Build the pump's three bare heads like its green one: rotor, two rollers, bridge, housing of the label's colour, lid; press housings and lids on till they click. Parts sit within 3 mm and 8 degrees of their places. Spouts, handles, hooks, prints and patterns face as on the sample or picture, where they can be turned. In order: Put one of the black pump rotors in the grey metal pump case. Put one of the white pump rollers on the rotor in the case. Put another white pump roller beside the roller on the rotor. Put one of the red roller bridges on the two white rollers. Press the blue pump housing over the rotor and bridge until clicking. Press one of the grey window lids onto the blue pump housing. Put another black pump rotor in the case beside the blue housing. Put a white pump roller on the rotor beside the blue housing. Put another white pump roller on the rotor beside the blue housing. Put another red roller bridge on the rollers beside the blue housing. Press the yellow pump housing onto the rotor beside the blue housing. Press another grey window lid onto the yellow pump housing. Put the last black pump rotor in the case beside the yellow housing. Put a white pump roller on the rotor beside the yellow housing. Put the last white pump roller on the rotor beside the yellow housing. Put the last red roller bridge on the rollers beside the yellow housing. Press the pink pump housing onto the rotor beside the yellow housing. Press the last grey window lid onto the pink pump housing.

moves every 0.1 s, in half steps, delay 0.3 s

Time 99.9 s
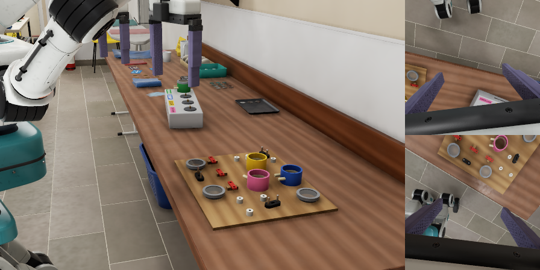C521 R485555486500600500564500423128e454511422 L431562582500600500436500577128e360507602

hold
R500494500 L500494500
R500482500e500482500 L500482500e500482500
R500466500e500464500 L500466500e500464500
R500454500e500456500 L500454500e500456500
R500448500e498454502 L500448500e502456498
R500454500e498456502 L500454500e500458498
R500460500e500460500 L500460500e500460500
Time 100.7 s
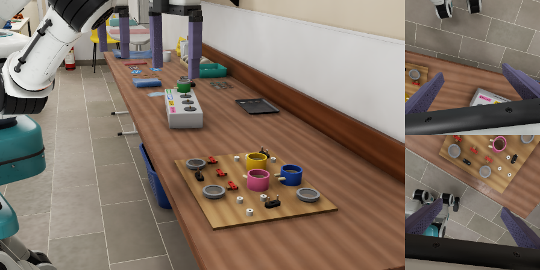C521 R485547486500600500564500423128e454505422 L431554582500600500436500577128e360501602

R500464500e502462498 L500466500e500462502
R500476500e504468496 L500476500e498464504
hold
R500500500
hold
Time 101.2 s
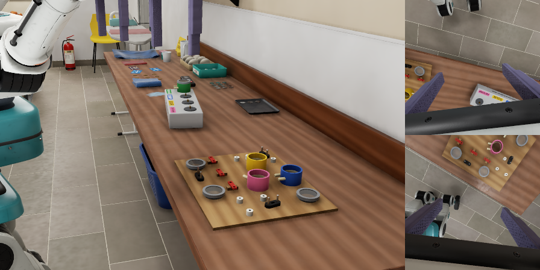C521 R485536486500600500564500423128e454494422 L431544582500600500436500577128e360489602

hold
hold
B500500499
B500500493
B500500484
B500500474
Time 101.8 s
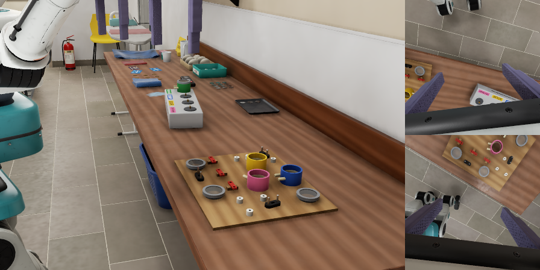C521 R485537486500600500564500423128e454494422 L431544582500600500436500577128e360489602

R500500498 B500500464
R500500498 B500500455
L502500498 B500500447
R500500498 B500500440
R500500498 B500500433
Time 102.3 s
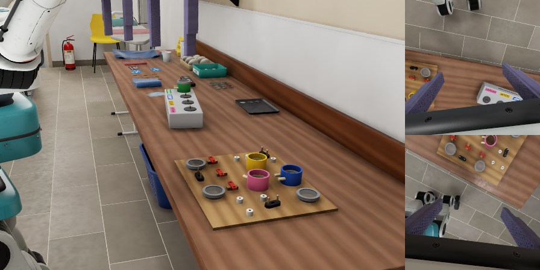C521 R483536474500600500556500417128e445494411 L439544575500600500444500583128e372489601

B500500429
B500500426
B500500423
B500500422
L500498498 B500500423
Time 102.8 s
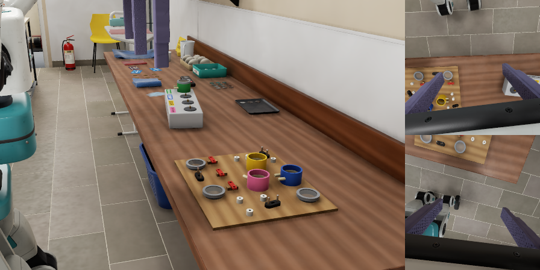C521 R473537444500600500534500406128e419494392 L455544552500600500466500594128e398489594

B500500424
B500500427
B500500432
L500500502 B500500438
B500500444
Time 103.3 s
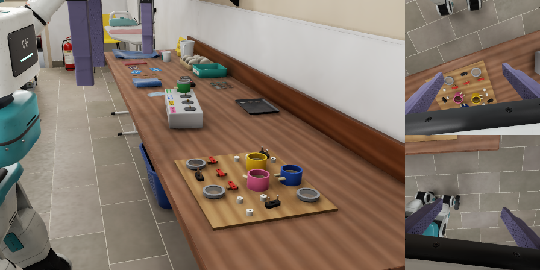C521 R449537410500600501502501400128e385494379 L467544518500600500498500600128e424489578

B500500451
B500500460
B500500470
L500500502 B500500479
R502500502 B500500489
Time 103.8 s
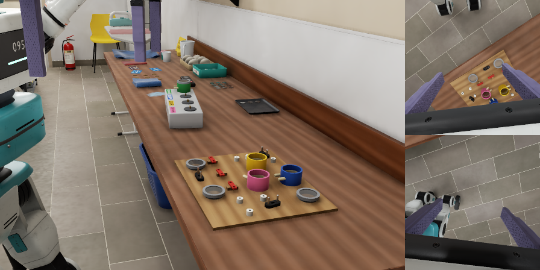C521 R429537393500600500481501402128e360494376 L469544495500600500519500598128e439489563

L500500502 B503500497
B513500500
B527500501
B540500500
B550500500
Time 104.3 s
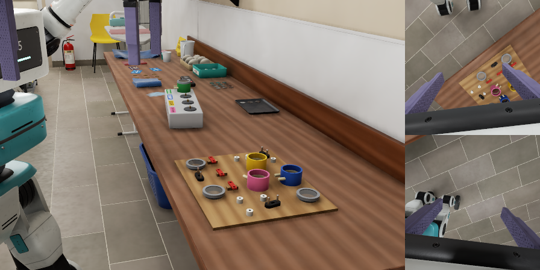C521 R425536390500600500477500403128e357494376 L469543491500600500523500597128e444489559

B557500500
R502500500 B559500500
B557500500
L500500500 B552500500
B544500500
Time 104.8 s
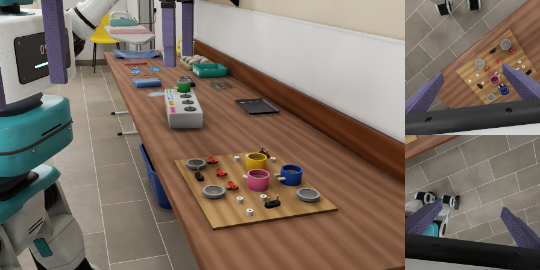C521 R454537384500600500477500403128e384494369 L498544484500600500523500597128e471489553

B533500500
B519500500
hold
hold
hold
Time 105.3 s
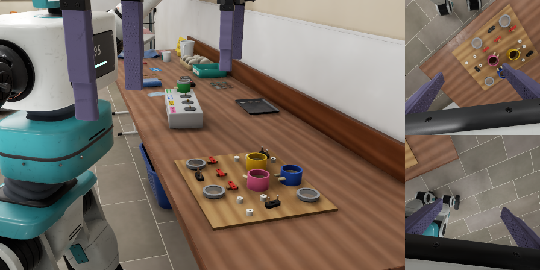C521 R475537379500600500477500403128e406493365 L519544479500600500523500597128e492489548

hold
hold
hold
hold
L504508510
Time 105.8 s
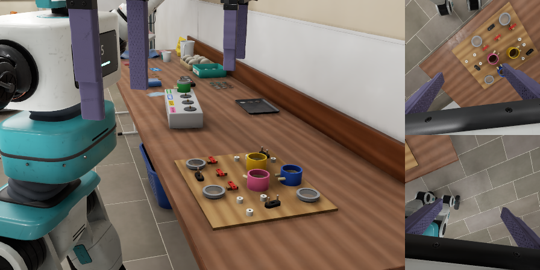C521 R475537379500600500477500403128e405493365 L519544479500600500523500597128e492489548

L508520520500500500460
L515536538500504500460
L523548555500508500460
L528560567500516500500
L530568573500524500460e508536566
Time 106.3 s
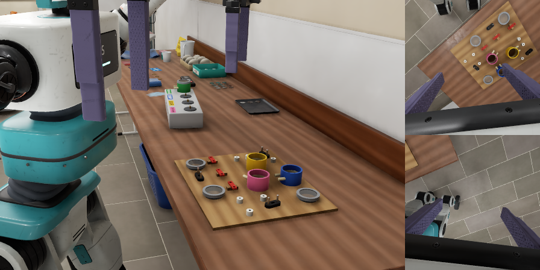C521 R475537379500600500477500403128e405493365 L520547482500600500523500597128e493491553

L532568575500528500460e504538564
L530568575502530500460e504542562
L530568575502530500460e501544558
L532568575500528500478e497544556
L532568575500528500500
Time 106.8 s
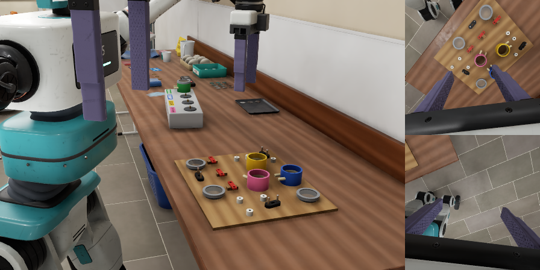C521 R475536379500600500477500403128e405494365 L529566504500600500545500589052e495502571

L530568575500530500500
L530570575502530500500
L532568575502530498500
L532568575500530498500e487538536
L532568575500530500500e487532530
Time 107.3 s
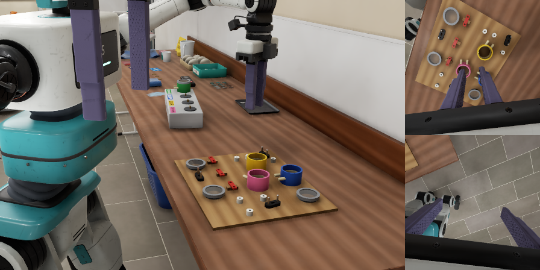C521 R475537379500600500477500403128e405494365 L537584523499600500566501575030e494515586

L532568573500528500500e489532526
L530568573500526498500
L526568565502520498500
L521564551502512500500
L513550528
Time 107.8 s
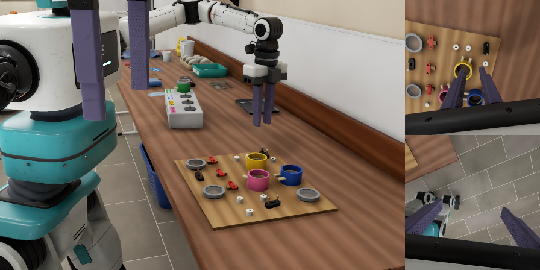C521 R475536379500600500477500403128e405493365 L546603544499600500584501554030e491525595

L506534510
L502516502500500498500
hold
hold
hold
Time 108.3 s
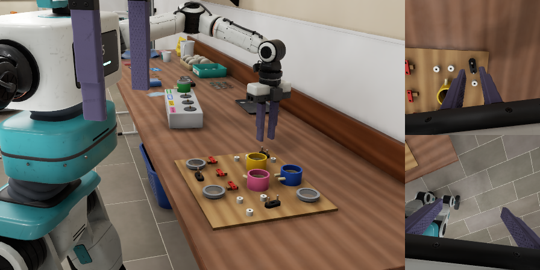C521 R475537379500600500477500403128e405493365 L550617553500600500588500547030e491531596

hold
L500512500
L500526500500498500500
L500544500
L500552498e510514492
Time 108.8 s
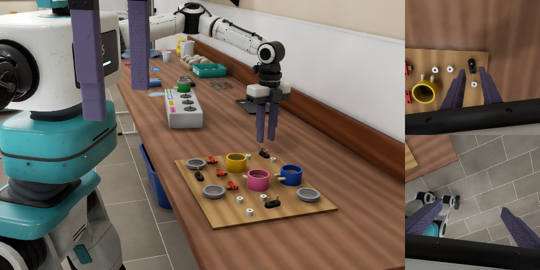C521 R475537379500600500477500403128e405493365 L550618553500600500588500547030e491531596

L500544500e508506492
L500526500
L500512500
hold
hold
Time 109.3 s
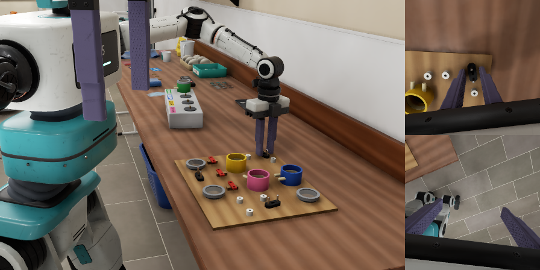C521 R475537379500600500477500403128e405494365 L550629553500600500588500547030e493534594

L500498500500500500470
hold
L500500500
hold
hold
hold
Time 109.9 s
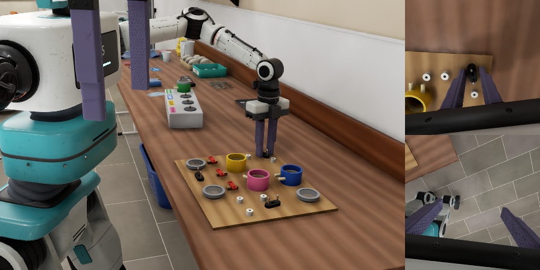C521 R475536379500600500477500403128e405494365 L550629553500600500588500547018e493534594

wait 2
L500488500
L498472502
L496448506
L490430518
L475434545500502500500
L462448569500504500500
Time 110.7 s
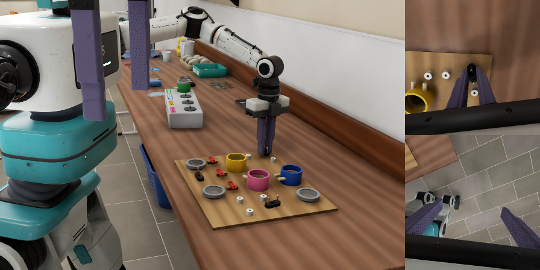C521 R475537379500600500477500403128e405494365 L549625553500600500588500547017e491532595

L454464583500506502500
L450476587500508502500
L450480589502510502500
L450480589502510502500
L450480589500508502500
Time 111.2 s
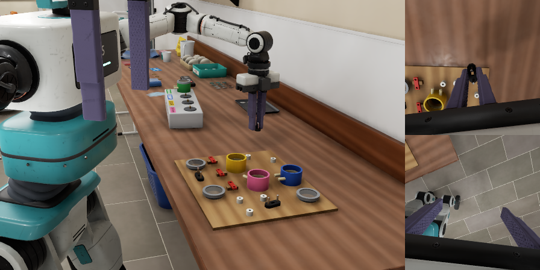C521 R475536379500600500477500403128e405494365 L541610570501600499590500544017e474534610

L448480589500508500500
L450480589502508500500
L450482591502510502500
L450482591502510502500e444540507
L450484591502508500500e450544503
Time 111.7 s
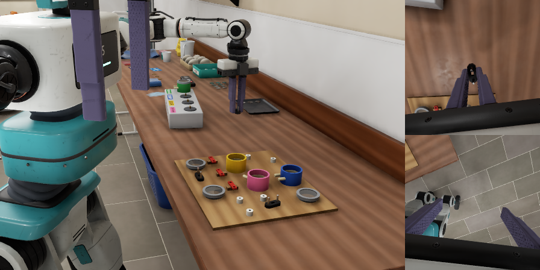C521 R475537379500600500477500403128e405494365 L527604595501600499593499536017e453544618

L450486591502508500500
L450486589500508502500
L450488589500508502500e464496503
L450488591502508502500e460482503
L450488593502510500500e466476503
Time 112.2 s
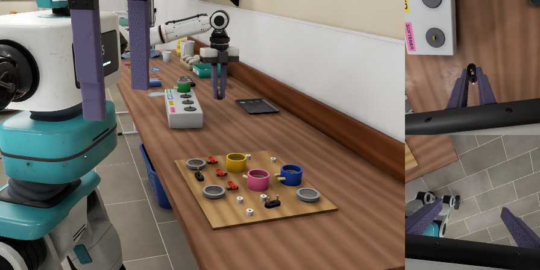C521 R475536379500600500477500403128e405493365 L513600620501600499596500528017e439554620

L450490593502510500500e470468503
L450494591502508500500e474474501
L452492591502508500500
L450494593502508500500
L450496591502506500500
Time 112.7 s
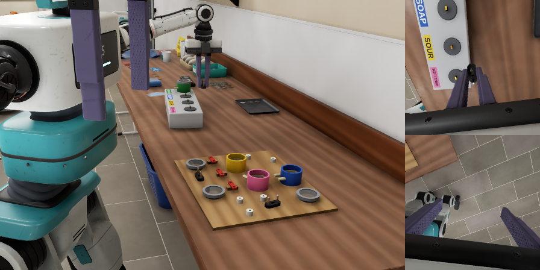C521 R475536379500600500477500403128e405493365 L498597646500600499598500519017e430547620

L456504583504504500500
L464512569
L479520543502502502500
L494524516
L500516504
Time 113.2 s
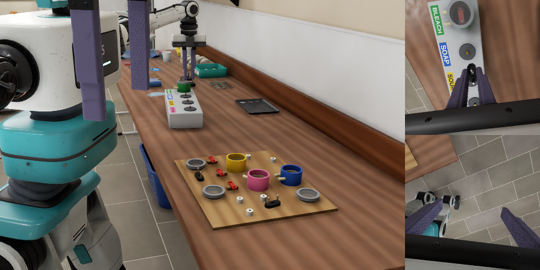C521 R475537379500600500477500403128e405493365 L485596670501600499599500514017e431545621

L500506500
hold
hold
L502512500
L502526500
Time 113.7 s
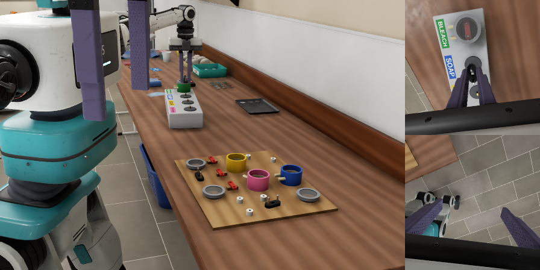C521 R475536379500600500477500403128e405493365 L483600674500600500599500513017e432545620

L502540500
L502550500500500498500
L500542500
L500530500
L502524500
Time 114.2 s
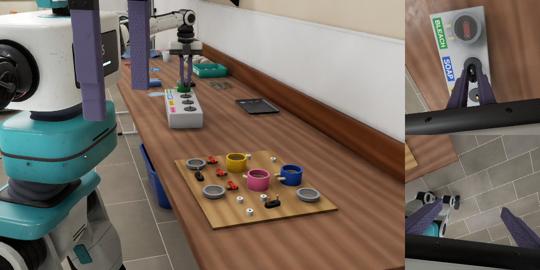C521 R475537379500600500477500403128e405493365 L484607674499600500599501513017e431546620

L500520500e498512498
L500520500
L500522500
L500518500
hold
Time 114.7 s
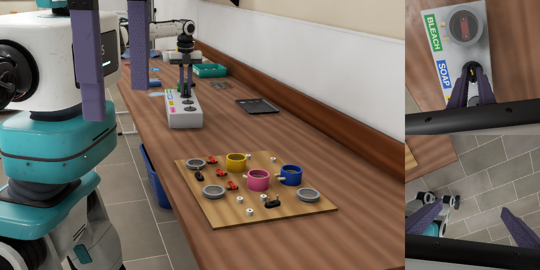C521 R475537378500600500477500403128e405494365 L484615674501600500599499513017e431548620

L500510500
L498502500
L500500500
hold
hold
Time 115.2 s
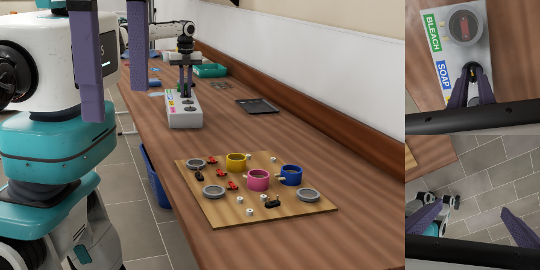C521 R475537378500600500477500403128e405494365 L484615674500600500599500513017e431548620

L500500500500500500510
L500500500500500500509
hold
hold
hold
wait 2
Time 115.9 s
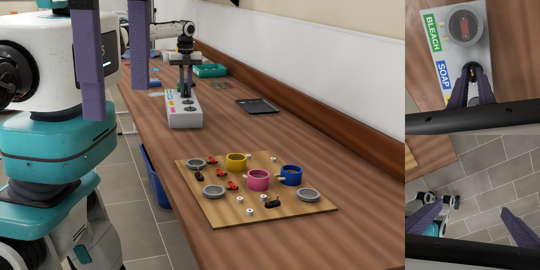C521 R475536379500600500477500403128e405494365 L484615674500600500599500513026e431548620

hold
L500488500
L500472498
L504450492
L508434482500500500503
L519442454
L530462425
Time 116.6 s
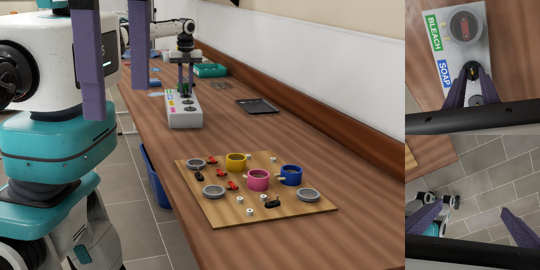C521 R475536379500600500477500403128e405494365 L484610673500600500599500513026e430547620

L538482409
L542496403e492514498
L542502401
L542502403
L542502403
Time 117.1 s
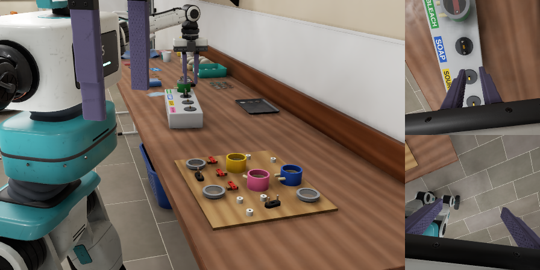C521 R475537379500600500477500403128e405494365 L492599653500600501599500513029e426548620

L544502401
L542506401
L542508401
L542508403e542500501
L542508405
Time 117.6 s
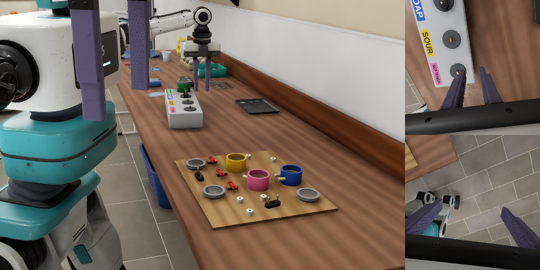C521 R475536379500600500477500403128e405493365 L502599629500600501599500513029e430547620

L542510405
L540514403
L540514405
L540514407
L540516405
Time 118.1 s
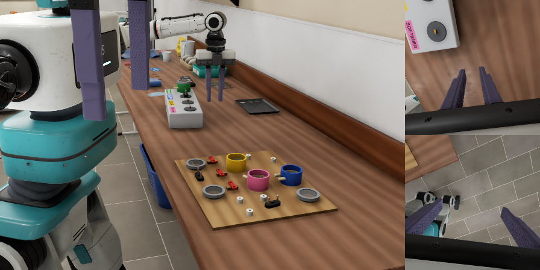C521 R475537379500600500477500403128e405493365 L514602602500600501599500513029e443544620

L540518405
L542518405
L542516405
L540516405
L540518409e575486456
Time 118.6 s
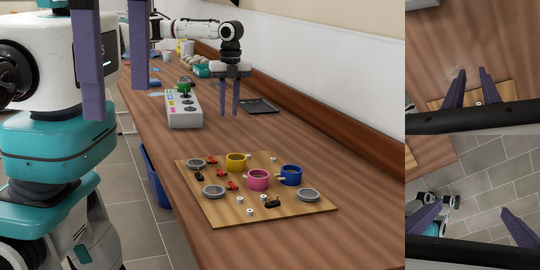C521 R475537379500600500477500403128e405493365 L525606575500600500599500513029e464540615

L536524417
L530530431
L515532460
L506526486
L502516500
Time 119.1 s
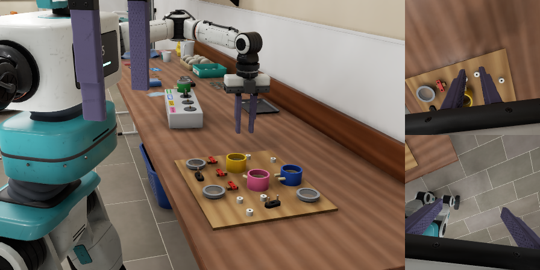C521 R475537379500600500477500403128e405494365 L535612550500600500599500513029e484538603

hold
hold
hold
L500506500500492500500
L500514500500484500500
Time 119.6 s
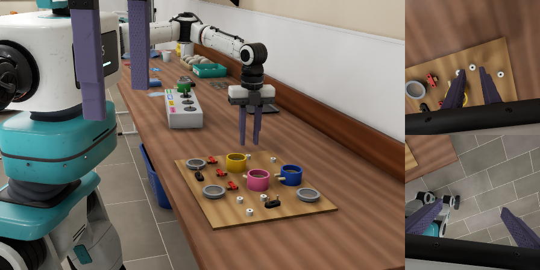C521 R475536379500600500477500403128e405494365 L536617547500600500599500513029e486539601

L500522500500482500500
L500528498500486500500
L500536500500492500500
L500542500
L500532500
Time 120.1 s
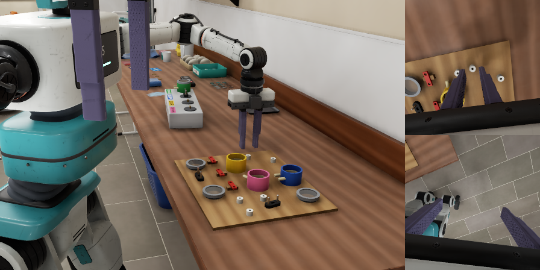C521 R475536379500600500477500403128e405494365 L536622547500600500597500525029e486540601

L500520500
L500510500
hold
hold
L500500500500500500471
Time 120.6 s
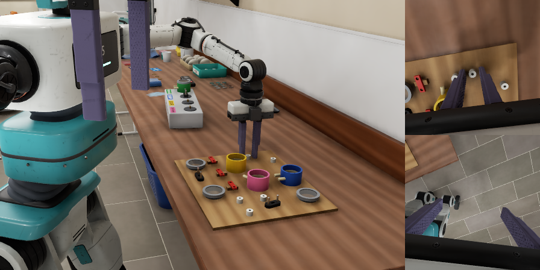C521 R475537379500600500477500403128e405494365 L536629547500600500597500526029e487543600

hold
hold
hold
hold
hold
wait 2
